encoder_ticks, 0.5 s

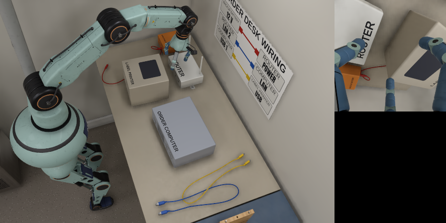R joints -11 49 58 2 77 -165, 591 130 189, -18 1 -98, -98 7 18, 100, tips 0 -54 148, 52 30 147, -52 30 147. Torso joints 304. Base. Camera 186 -856 1308, 19 52 -83, 94 -34 1
1920,2610,2703,2066,2925,171,100,0,-54,148,52,30,147,-52,30,147,304,0,0,2048

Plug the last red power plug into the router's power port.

1920,2660,2734,2066,2846,169,103,0,-59,147,52,30,146,-51,29,147,303,0,0,2048
